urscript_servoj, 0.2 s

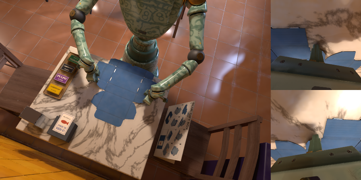R joints 58 31 -68 72 92 -86 -42, 531 -184 766, 1 19 -98, -97 -22 -5, 0. L joints 62 27 -71 64 96 -86 -48, 548 175 767, -1 -19 -98, 96 -28 4, 0. Torso joints 328. Base. Camera 979 150 1857, -40 -5 -92, -32 94 8
servoj([1.0161, 0.5327, -1.1950, 1.2602, 1.6082, -1.5074, -0.7283]) # right
rq_move(255) # right
servoj([1.0811, 0.4654, -1.2438, 1.1229, 1.6744, -1.4963, -0.8456]) # left
rq_move(255) # left
set_torso([0.328])
set_base([0.000, 0.000, 0.0000])

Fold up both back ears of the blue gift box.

servoj([0.9672, 0.5744, -1.1095, 1.2653, 1.7104, -1.4206, -0.8779]) # right
servoj([1.0393, 0.5030, -1.1584, 1.1239, 1.7798, -1.4397, -0.9815]) # left
rq_move(254) # left
set_base([0.000, 0.000, 0.0002])
